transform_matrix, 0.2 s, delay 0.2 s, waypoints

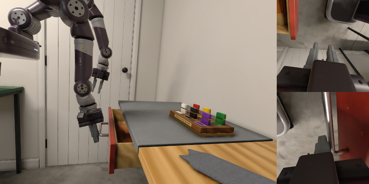R 430 -80 698, 25 0 -97, 97 -1 25, 0. L 412 169 873, -22 0 -98, -98 -1 22, 24. Base. Camera 444 -667 978, 25 96 -12, 97 -25 7
right matrix: 0.005 0.969 0.246 0.430 1.000 -0.005 0.000 -0.080 0.001 0.246 -0.969 0.698; gripper: 0.000
left matrix: 0.004 -0.975 -0.221 0.412 -1.000 -0.005 0.004 0.169 -0.005 0.221 -0.975 0.873; gripper: 0.024
base: 0.000 0.000 0.000

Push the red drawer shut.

right matrix: -0.002 0.927 0.374 0.496 1.000 0.001 0.002 -0.080 0.002 0.374 -0.927 0.696
left matrix: 0.004 -0.975 -0.222 0.412 -1.000 -0.005 0.004 0.169 -0.005 0.222 -0.975 0.873
